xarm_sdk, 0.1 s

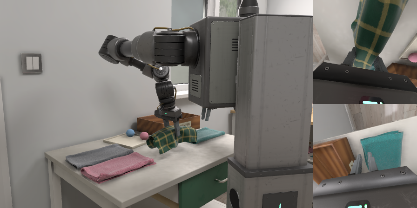R 678 -87 86, 14 10 -99, -82 -55 -17, 18. L 354 182 98, 15 -22 -96, 83 56 0, 48. Base. Camera -784 442 410, 98 -16 -15, -16 -99 0
right.set_servo_cartesian([677.8, -86.8, 86.5, -170.2, 0.0, -56.0])
right.set_gripper_position(140)
left.set_servo_cartesian([354.5, 181.5, 97.6, 179.9, 15.3, 123.8])
left.set_gripper_position(371)
base.move(0.0, 0.0, 0.0)

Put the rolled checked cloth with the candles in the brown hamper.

right.set_servo_cartesian([677.8, -87.3, 86.9, -170.2, 0.1, -56.0])
left.set_servo_cartesian([361.4, 178.9, 112.5, 179.9, 15.3, 123.7])
left.set_gripper_position(329)
